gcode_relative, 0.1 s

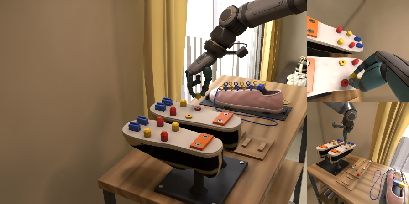R 538 26 211, 0 0 -100, 70 71 0, 4, tips 13 28 104, 13 53 105, 5 37 53. Base. Camera 142 851 612, 50 -76 -42, -85 -53 -6

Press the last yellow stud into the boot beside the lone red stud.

G91 G1 X0.4 Y7.0 Z-8.0 A0.0 B0.0 C0.0 S0.0
